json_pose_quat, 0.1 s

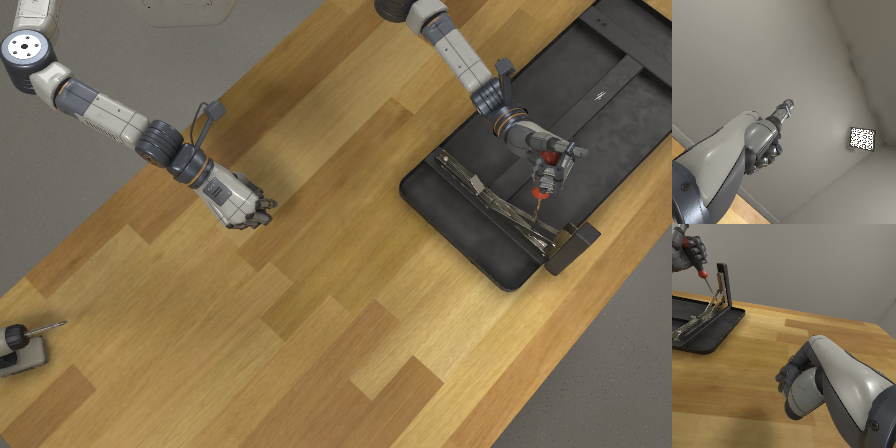R 533 181 122, -13 49 -86, 84 51 16, 0, tips 21 44 80, 17 48 124, 6 44 75, -10 40 66, -23 38 60. L 588 617 264, 93 -29 22, -26 -95 -17, 0, tips 66 -95 80, 22 -36 65, 5 -33 66, -12 -32 66, -27 -37 69. Camera 956 315 1205, -33 -2 -94, 4 100 -3
{"right": {"position": [0.533, 0.181, 0.122], "rotation": [0.180, -0.457, -0.851, -0.189], "gripper": 0.000, "thumb": [0.021, 0.044, 0.080], "index": [0.017, 0.048, 0.124], "middle": [0.006, 0.044, 0.075], "ring": [-0.010, 0.040, 0.066], "little": [-0.023, 0.038, 0.060]}, "left": {"position": [0.588, 0.617, 0.264], "rotation": [0.050, 0.606, -0.149, 0.780], "gripper": 0.000, "thumb": [0.066, -0.095, 0.080], "index": [0.022, -0.036, 0.065], "middle": [0.005, -0.033, 0.066], "ring": [-0.012, -0.032, 0.066], "little": [-0.027, -0.037, 0.069]}}

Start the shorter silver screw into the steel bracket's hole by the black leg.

{"right": {"thumb": [0.021, 0.044, 0.081], "middle": [0.006, 0.044, 0.074], "ring": [-0.010, 0.040, 0.067]}, "left": {"position": [0.588, 0.616, 0.264], "rotation": [0.050, 0.606, -0.150, 0.779], "thumb": [0.064, -0.096, 0.080], "index": [0.022, -0.039, 0.059], "middle": [0.005, -0.037, 0.059], "ring": [-0.011, -0.033, 0.062], "little": [-0.028, -0.038, 0.068]}}
